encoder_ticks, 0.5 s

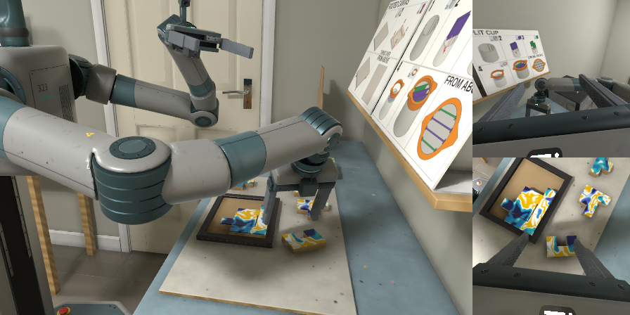R joints 80 32 -77 71 -79 83 -62, 715 -157 88, -8 41 -91, 99 17 -1, 105. L joints 69 16 -36 132 -132 75 43, 557 -87 459, 55 -83 -13, -82 -56 13, 128. Torso joints 648. Base. Camera 587 -885 492, 0 94 -34, 100 0 0
2959,2415,1174,2860,1153,2997,1337,105,2830,2224,1637,3547,545,2905,2533,128,648,0,0,2048

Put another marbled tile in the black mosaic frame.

2971,2318,1170,2615,1160,3063,1089,109,2830,2224,1637,3548,545,2906,2533,128,648,0,0,2048
